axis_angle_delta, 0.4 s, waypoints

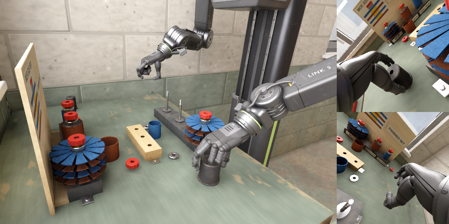R 351 -142 152, 18 0 -98, 98 -3 18, 26, tips 13 13 90, 13 66 91, 5 37 62, -8 34 55, -18 33 50. L 359 273 45, 19 -3 -98, -97 14 -19, 66, tips 13 0 104, 20 -79 106, 5 -79 105, -8 -33 55, -18 -32 50. Base. Camera 658 595 358, -44 -81 -39, -89 46 4

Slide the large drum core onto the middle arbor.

right position: 0.0 0.0 0.0; rotation: 0.98 0.20 0.03 0.1; gripper: 2.6; thumb: -0.1 0.0 0.1; index: 0.0 0.0 0.0; middle: 0.0 0.0 0.0; ring: 0.0 0.0 0.0; little: 0.1 0.0 -0.1
left position: 0.0 0.0 0.0; rotation: 0.95 -0.31 -0.05 0.2; gripper: 5.5; thumb: -0.1 -0.6 0.0; index: 0.0 0.3 0.0; middle: 0.0 0.6 0.0; ring: -0.1 0.0 0.0; little: 0.0 0.0 0.0
base: 0.0 0.0 0.0
